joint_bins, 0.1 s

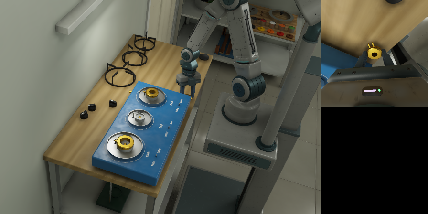R joints 37 25 16 141 -2 26 30, 321 -83 23, -14 16 -98, -76 -65 0, 44. Torso joints 537. Base. Camera 142 1412 1246, 15 -74 -66, -95 -29 11

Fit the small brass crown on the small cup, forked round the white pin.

131 118 131 127 132 138 125 78 128 128 128 128
